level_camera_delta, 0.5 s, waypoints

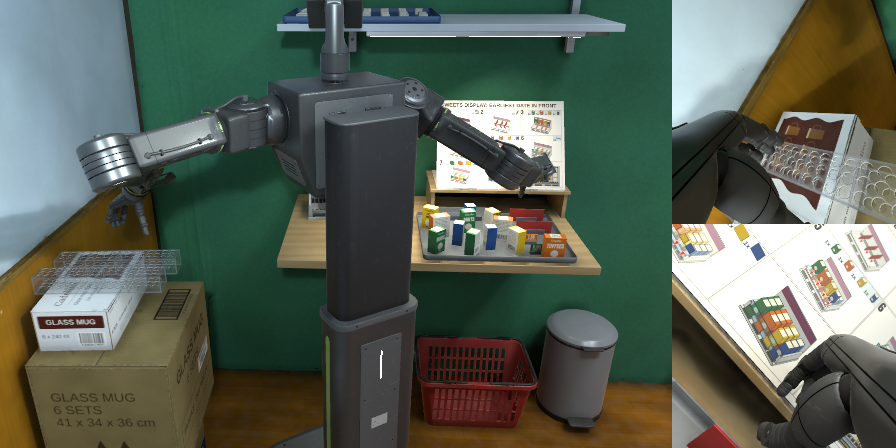R 589 684 1841, 8 92 38, -7 -37 93, 16, tips 13 19 104, 13 59 105, 5 36 63, -9 34 55, -18 32 50. L -520 620 1412, 0 100 0, 81 0 -58, 81, tips 13 10 103, 18 -89 104, 3 -90 105, -11 -90 102, -24 -88 86. Base. Camera 802, 0 40 92, 100 0 0

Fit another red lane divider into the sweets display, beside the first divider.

R545559495499509502501t500499500i500500500m501500500r500500500l500500500 L500500501500501500500 B500500500
